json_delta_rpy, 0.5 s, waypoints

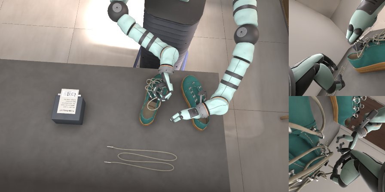R 644 50 122, 84 -47 -29, 50 87 4, 0, tips 15 31 91, 17 43 92, 6 37 56. L 699 145 82, 30 -52 -80, -54 60 -59, 7, tips 15 -25 90, 15 -54 92, 5 -36 62. Base. Camera 1020 50 1014, -39 -5 -92, -28 96 6

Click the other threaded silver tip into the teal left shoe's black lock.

{"right": {"position": {"x": -0.3, "y": 0.4, "z": -5.2}, "thumb": {"thumb_x": 0.1, "thumb_y": 2.2, "thumb_z": -1.0}, "index": {"index_x": -0.3, "index_y": -2.0, "index_z": -1.0}, "middle": {"middle_x": 0.0, "middle_y": 0.0, "middle_z": 0.1}}, "left": {"position": {"x": -0.1, "y": -0.1, "z": 0.0}, "thumb": {"thumb_x": 0.1, "thumb_y": -0.1, "thumb_z": 0.0}, "index": {"index_x": -0.2, "index_y": 0.2, "index_z": -0.1}, "middle": {"middle_x": 0.0, "middle_y": -0.2, "middle_z": -0.5}}, "base": {"forward": 0.0, "left": 0.2, "turn_left": 0.0}}
